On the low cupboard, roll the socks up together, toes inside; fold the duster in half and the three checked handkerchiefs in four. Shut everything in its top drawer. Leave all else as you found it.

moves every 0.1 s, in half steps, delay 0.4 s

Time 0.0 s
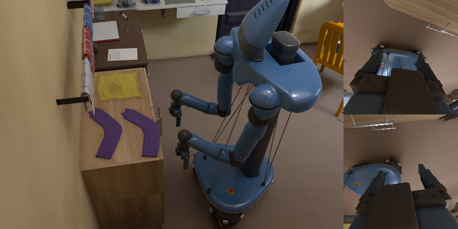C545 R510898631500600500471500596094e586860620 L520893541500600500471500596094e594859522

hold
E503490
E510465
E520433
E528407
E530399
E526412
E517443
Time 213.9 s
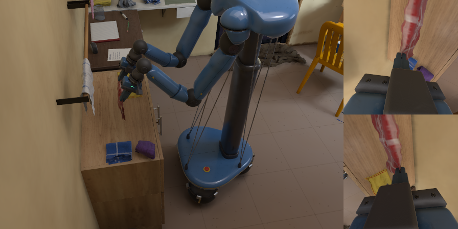C545 R431780593448585491417447484002e512776639 L438780553448585490583553515002e530780560

hold
hold
hold
R500500500
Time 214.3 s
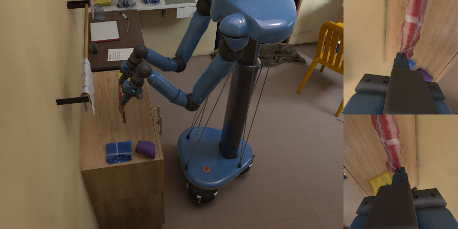C545 R431785593448585491417447484002e512784638 L438786553448585490583553515002e529788560

hold
R481504494 L481506494
R440514484 L440516484
R412524479500500498500 L413524477500500498500
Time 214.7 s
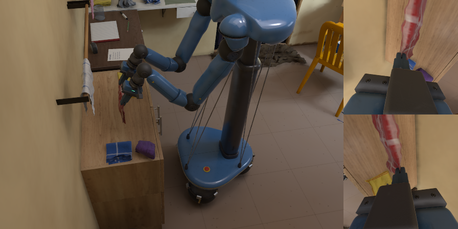C545 R431786593448585491417447484002e512784638 L438785553448585490583553515002e529788560

R408528478 L411528477
R420528481 L423528479500500498500
R438526484498500498500 L440526484
R454524487 L454524487
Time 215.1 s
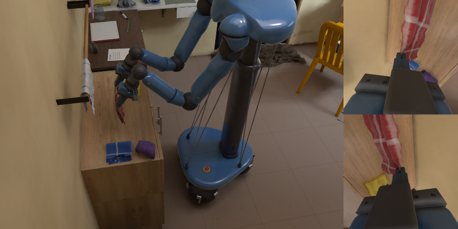C545 R423787591448585491416447484002e508782637 L430788551448585490584553515002e526786560

R467524492 L465524491500500500500
R477526494500500500500 L477526494
R489528496 L489528496
R502528500 L502528498
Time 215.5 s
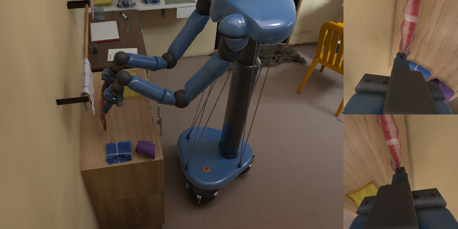C545 R406794587450586491415449485002e498774634 L414794546450586491585551515002e515780558

R518528503500500502500 L518528503500500502500
R528526505499500504500 L528528505499500504500
R531528506499500504500 L531528506499500504500
R529528506499500506500 L531528506499500504500
